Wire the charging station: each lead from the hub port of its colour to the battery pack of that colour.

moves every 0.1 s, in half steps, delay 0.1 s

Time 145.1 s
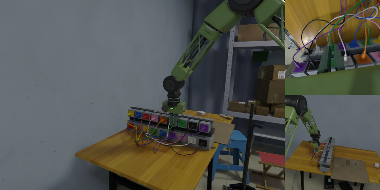C511 R547594492505599510414500551010e599444433

R543508524
R525504521
R511500513
hold
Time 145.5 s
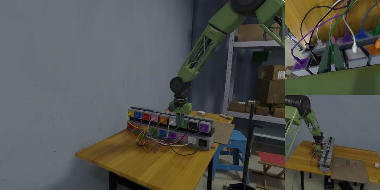C511 R554595496506599509416500554010e602444436

hold
R504500504
R506498508498500500500
R508498510
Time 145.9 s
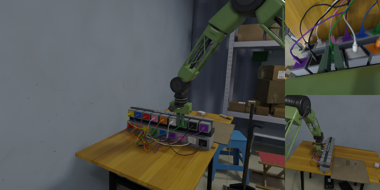C511 R555595497506599509416500554010e603444437

R507500512
R509500514
R511500517
R511500517
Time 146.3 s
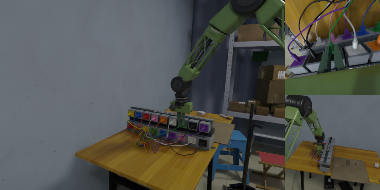C511 R556595499506599508416500554010e604445438

R509500516
hold
R506500510502500500500
hold
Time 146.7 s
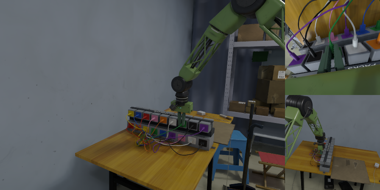C511 R556595499505600508416500554010e604445439

hold
R502500504
R500500500502500498510
R500500500
hold
